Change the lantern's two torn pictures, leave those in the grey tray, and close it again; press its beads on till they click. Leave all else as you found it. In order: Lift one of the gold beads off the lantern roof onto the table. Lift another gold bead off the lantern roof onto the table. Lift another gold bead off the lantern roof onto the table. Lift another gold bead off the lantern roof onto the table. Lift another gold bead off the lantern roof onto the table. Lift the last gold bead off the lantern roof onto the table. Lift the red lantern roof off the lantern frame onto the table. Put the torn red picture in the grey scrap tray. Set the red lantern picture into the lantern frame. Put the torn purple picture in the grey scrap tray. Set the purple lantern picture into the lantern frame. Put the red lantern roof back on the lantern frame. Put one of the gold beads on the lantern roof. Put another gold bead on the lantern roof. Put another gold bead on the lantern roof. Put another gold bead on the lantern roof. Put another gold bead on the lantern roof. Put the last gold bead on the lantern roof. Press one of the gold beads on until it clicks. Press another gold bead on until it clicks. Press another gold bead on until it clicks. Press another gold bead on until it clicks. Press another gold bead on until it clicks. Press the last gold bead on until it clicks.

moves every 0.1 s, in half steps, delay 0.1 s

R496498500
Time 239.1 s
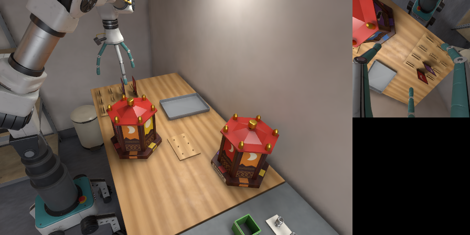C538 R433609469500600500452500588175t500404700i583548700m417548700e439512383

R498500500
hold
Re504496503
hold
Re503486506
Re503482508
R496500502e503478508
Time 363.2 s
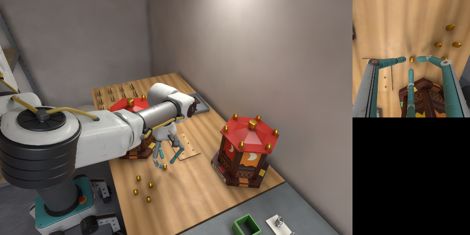C538 R489656378500600500400500503032t500478700i519511700m480511700e447555305

R496534500t500506500i495497500m505497500
R498528500500500500500t500505500i495497500m506497500
R496522502t500506500i495497500
R496514502t500506500i495497500m505497500
R498506500t500506500i495497500m505497500
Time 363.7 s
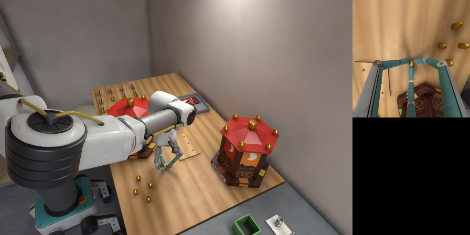C538 R489663379500600500400500503015t500488700i512507700m487507700e448557307

Rt500502499i496498498m504498498
Rt500505497i491495496m509495496
Rt500508496i488493494m512493494
R498494500t500508497
R496474500i489494496m511494496
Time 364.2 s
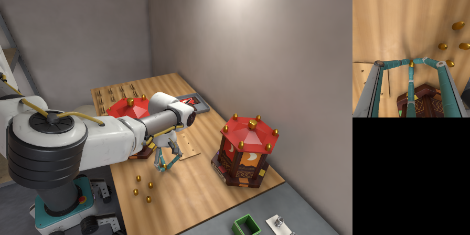C538 R489664378500600500400500503012t500489699i511506699m488506699e448558307

R496448502m511495496e497478490
R497414504
R493386511
R490370519
R485364530
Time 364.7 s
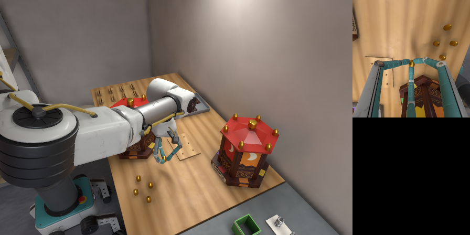C538 R489649379500600500400500503012t500489699i511506700m488507699e447553305

R481368545
R477372557
R472380570e529472539
R468388582e534472546
R465400593e539474560
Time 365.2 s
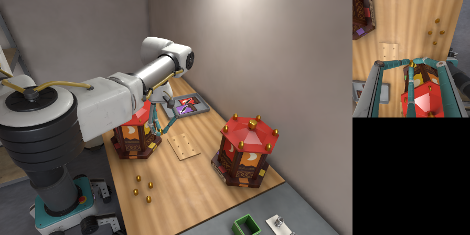C538 R485623390500600500400500503012t500489699i511506700m488507699e450547307

R462414603e543478571
R460436606e544482581
R460458602500500502500e537488576
R469490576
R480514549
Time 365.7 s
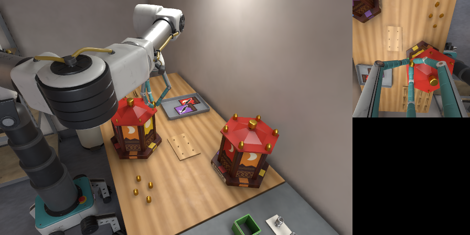C538 R477608412500600500400500503012t500489699i511506700m488507699e460542326

R489522524
R495514509
hold
hold
hold
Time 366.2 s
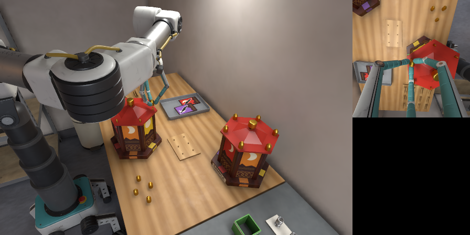C538 R476611415499600500400499503012t500489699i511506700m488507699e461543328

R498504500
R500512500
R500518500
R500520500
R498518500
R498518500
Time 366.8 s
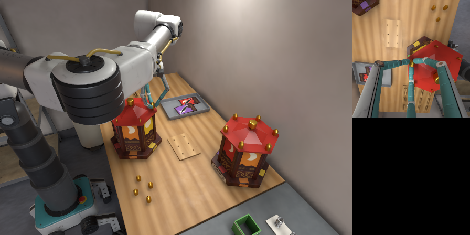C538 R477615415499600500400499503012t500489699i511506700m488507699e461545328

hold
R496506500t500506498i488494495m511496496
hold
hold
hold
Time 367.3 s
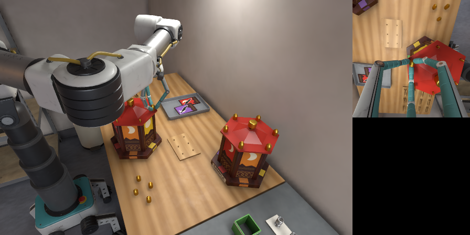C538 R477617415499600500400499503012t500489699i511506699m489507699e461545328

Rt500505499i491496497m509496498
R498496500t500502499i497499499m503499499
Rt500499500i501500500m499500500
R498494500t500499500i501501500m499501500
R496494500t500498500i502501500m499501500
R496488502t500497500i502501500m498501500
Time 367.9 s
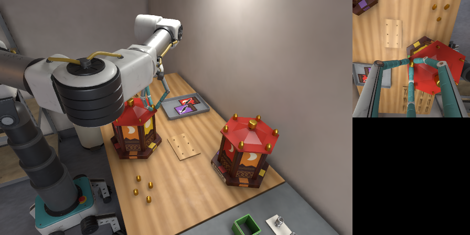C538 R477617415499600500400499503015t500488699i512507700m487508700e461545328

R496464500t500494500i505503500m495503500
R496440498t500489501i508505500m492505500
R491432479m494503500
R484440452t500494500
R476466416i502501500
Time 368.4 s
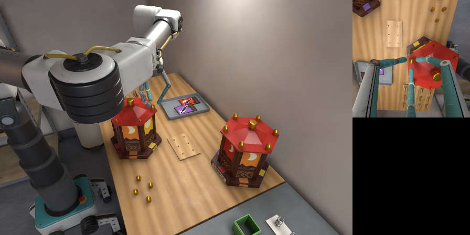C538 R476608413500600500400499503035t500476700i520512700m479512700e460542325

R469492391
R465518379
R465538379
R468558385
R469572391
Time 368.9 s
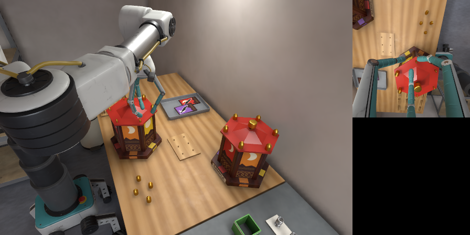C538 R471610390500600501400500503037t500475699i522513700m479512700e446543302

R472586401
R475596412498500498500
R479608426
R483618440
R487624455
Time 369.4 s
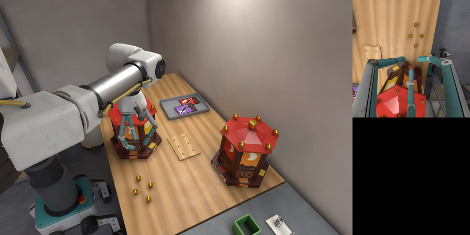C538 R466630371500600500400500503037t500475699i522513700m479512700e433545289

R488624469
R492610483
R495590493
R496556498
R498528500
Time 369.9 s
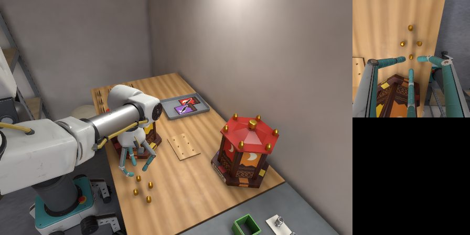C538 R465653365500600499400500502037t500475699i522513700m479512700e433549289

hold
R496500500
hold
hold
R498510500t500504500i495497500m505497500e502494500
R498522500502500500500
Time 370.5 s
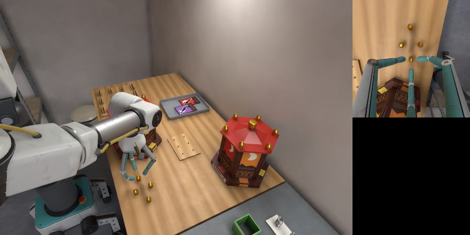C538 R465655365500600500400500503037t500475699i522513700m479512700e433549289

R500532502t500504500m505497500
R498534500t500504500i495497500m505497500
R498530502t500504500i495497500m505497500
R496522500t500504500m505497500
R496512502t500504501i495497500m505497500
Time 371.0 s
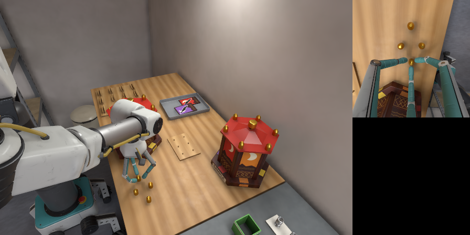C538 R465662365500600500400500503021t500482699i514508700m487508700e435550291

R498504500t500504500i495497500m505497500
Rt500505500i499499500m505497500
Rt500504499i495497498m505497498
Rt500507497i490494495m510494495
R498496500i489494495
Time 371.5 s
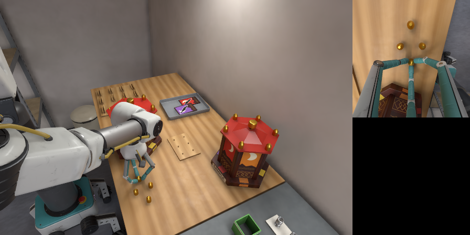C538 R465663365500600501400500503013t500486700i512507700m491505700e435550291

R496478500t500505498i491495497m508496497
R496454502i492495497
R497420504m508497497
R497396508
R498380516
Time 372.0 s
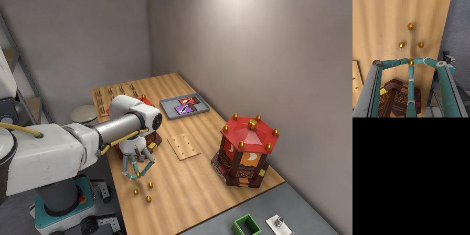C538 R465655365500600501400500503012t500486699i511506700m491505700e434549290

R497374527
R499374538
R498376549
R499382561
R498388571t500506498i491495497m509497497
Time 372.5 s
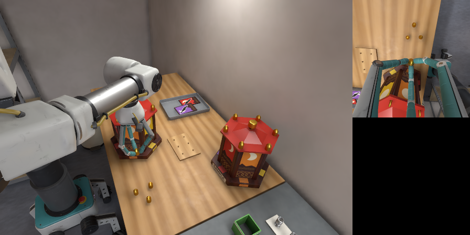C538 R465627373500600501400500503012t500486699i511506700m491505700e435544290

R500396583e557484554
R501404589
R501424591i490495496
R500448585
R499482563
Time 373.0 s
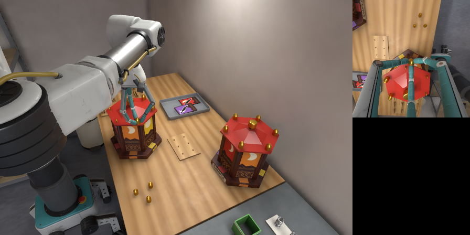C538 R466610389500600500400500503012t500486699i511507700m491505700e446542301

R499510538
R498518518
hold
hold
hold
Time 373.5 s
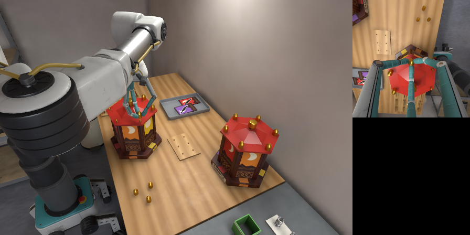C538 R466611396500600500400500503012t500486699i511507699m491505700e451543309

hold
R497504504
R495512507
R495518507
R497520504
R496520502
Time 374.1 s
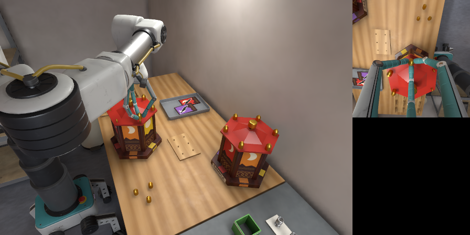C538 R466614397500600500400500503012t500486699i511507699m491505700e451543309

R496520500
R496514500
hold
hold
hold
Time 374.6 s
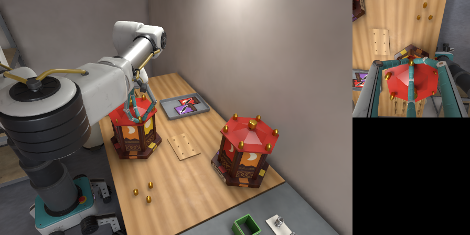C538 R466617397500600500400500503012t500486699i511507699m491505700e451544309

Rt500504499i492496497m507497497
R498496502t500501500i497499499m502499499
Rt500499500i501500500m499500500
Rt500499500i501501500m499501500
R498494502t500498500i502501500m499501500
